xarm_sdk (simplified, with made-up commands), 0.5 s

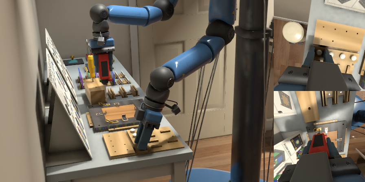R 518 28 182, 0 0 -100, -99 -16 0, 46. L 419 425 31, 34 4 -94, 12 -99 0, 32. Base. Camera 525 1508 585, -9 -94 -33, -99 11 -5
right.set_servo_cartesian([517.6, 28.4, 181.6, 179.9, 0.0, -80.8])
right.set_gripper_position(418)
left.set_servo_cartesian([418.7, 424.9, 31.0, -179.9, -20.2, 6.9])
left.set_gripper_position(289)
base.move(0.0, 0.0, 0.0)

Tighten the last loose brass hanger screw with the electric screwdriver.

right.set_servo_cartesian([517.4, 28.2, 169.9, 180.1, 0.2, -80.9])
right.set_gripper_position(332)
left.set_servo_cartesian([419.6, 424.9, 30.3, -179.9, -20.1, 6.9])
base.move(0.2, 0.1, 0.0)
